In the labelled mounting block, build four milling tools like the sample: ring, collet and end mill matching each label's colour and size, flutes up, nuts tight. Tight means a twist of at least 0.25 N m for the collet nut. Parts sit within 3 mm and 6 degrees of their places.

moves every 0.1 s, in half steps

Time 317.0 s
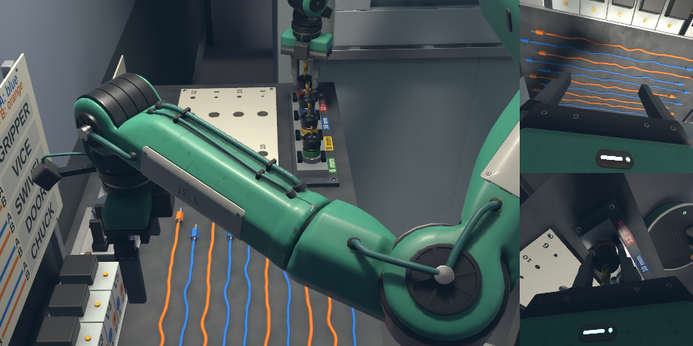C536 R524687600500600501593500463047e594581633 L463643401501600500501500600110e538601349

hold
hold
R501498498500496500500
R501498498500464500500
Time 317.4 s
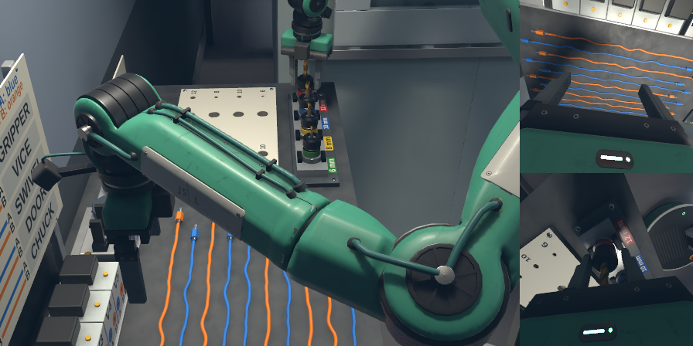C536 R524687600501600501594500467047e594581633 L463643401501600500501500600110e538601349

R502498499500422500500e490492501
R502498499500400500500
R502498499500394500500
R504498499500394500500
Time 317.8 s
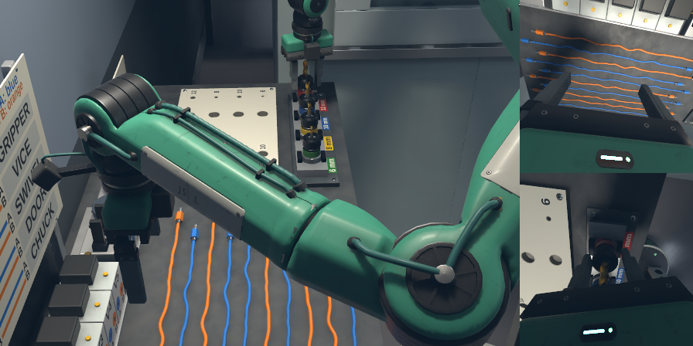C536 R524687600500600501593500537047e593579633 L463643401501600500501500600110e538601349

R502496499500394500500
R502498499502392499500
R501498498502392499500
R501498498500394500500
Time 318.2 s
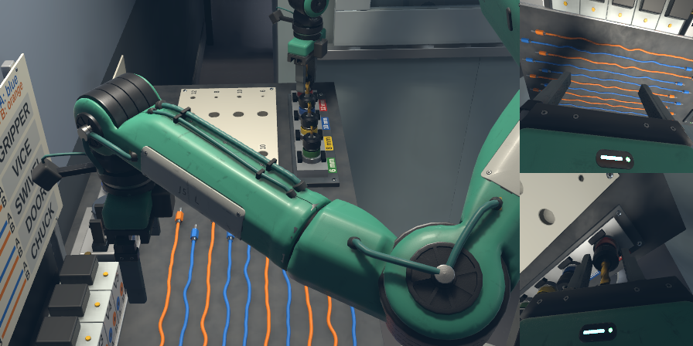C536 R524687600500600501539499592047e592578633 L463643401501600500501500600110e538601349

R501498498500392500500
R502498499502392499500
R502498499502394499500
R502498499500394500500
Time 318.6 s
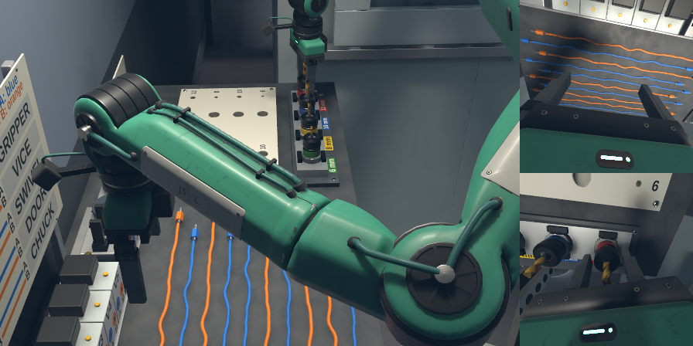C536 R524687600500600501462499593047e592577634 L463643401501600500501500600110e538601349

R504498499499394498500
R501498498502394499500
R501498498502392499500
R503498497500392500500
